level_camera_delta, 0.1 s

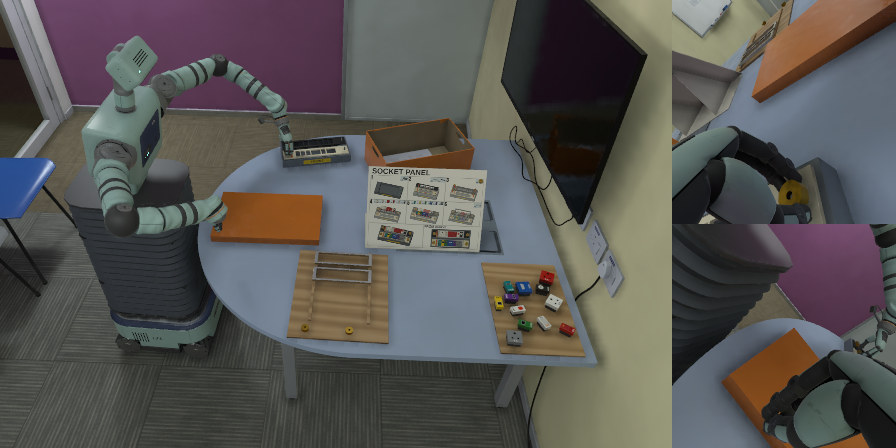R -387 1287 1346, 0 100 0, -9 0 100, 0, tips 13 35 104, 20 41 105, 5 41 105. L -191 1358 1906, 0 100 0, -53 0 85, 16, tips 13 -24 104, 21 -51 105, 6 -54 106. Base. Camera 1419, 1 68 73, 100 -2 0

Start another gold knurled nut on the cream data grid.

R500500500t500503499i499498499m501499499 L499500500500545500485t501482494i498509496m499511495 B500500500
